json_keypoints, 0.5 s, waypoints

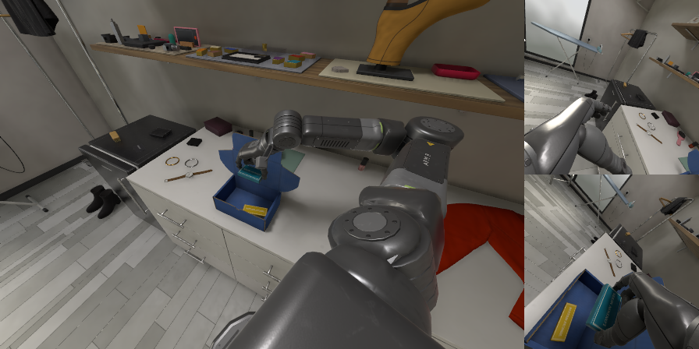R 385 -354 1009, 6 -13 -99, 95 30 2, 54, tips 15 1 125, 15 93 125, 6 45 62, -10 43 56, -22 42 50. L 444 187 1111, 30 -83 -48, -93 -36 3, 96, tips 15 12 123, 21 -106 124, 4 -106 125, -13 -107 122, -28 -104 102. Base. Head -46 43. Camera 60 -61 1411, 50 -53 -69, -71 -70 2
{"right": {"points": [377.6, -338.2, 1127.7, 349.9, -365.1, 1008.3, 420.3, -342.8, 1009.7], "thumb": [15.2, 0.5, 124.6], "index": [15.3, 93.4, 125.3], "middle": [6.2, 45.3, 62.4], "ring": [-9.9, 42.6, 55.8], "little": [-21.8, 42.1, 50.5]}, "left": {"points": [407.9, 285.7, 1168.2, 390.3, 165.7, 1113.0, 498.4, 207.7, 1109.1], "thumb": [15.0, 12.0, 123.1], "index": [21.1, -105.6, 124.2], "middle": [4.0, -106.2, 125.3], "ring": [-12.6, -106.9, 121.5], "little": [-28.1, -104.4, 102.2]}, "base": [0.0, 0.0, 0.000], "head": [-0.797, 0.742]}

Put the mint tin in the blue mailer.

{"right": {"points": [367.8, -328.5, 1009.3, 346.2, -357.0, 891.0, 402.3, -339.2, 891.1], "thumb": [15.3, 15.7, 125.1], "index": [15.9, 78.4, 126.3], "middle": [6.2, 44.6, 63.1], "ring": [-10.5, 42.1, 56.3], "little": [-21.4, 42.1, 50.5]}, "left": {"points": [408.1, 285.8, 1168.1, 390.6, 165.8, 1112.9, 498.6, 207.8, 1109.0]}, "base": [0.1, -0.1, 0.000]}
